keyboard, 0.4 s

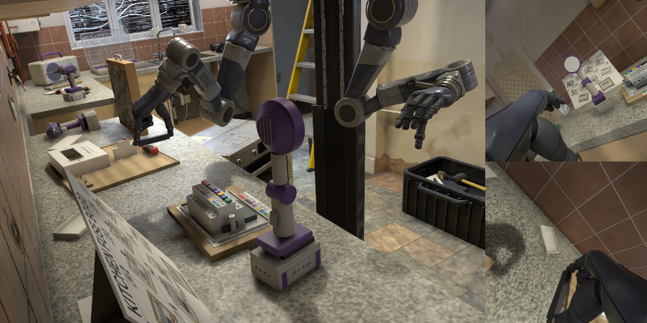R -280 315 1032, -10 98 19, -89 0 -46, 59, tips 15 -5 124, 15 94 127, 6 45 63, -10 43 56, -22 42 50. L 344 312 847, -47 77 -44, 56 64 53, 96, tips 15 12 123, 21 -106 124, 4 -106 125, -13 -107 122, -28 -104 102. Base. Camera 1402, -4 37 93, 99 10 0

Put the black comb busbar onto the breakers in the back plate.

R> d63 s48 q24 x16 thumb 1 1 -1 middle 0 0 -1
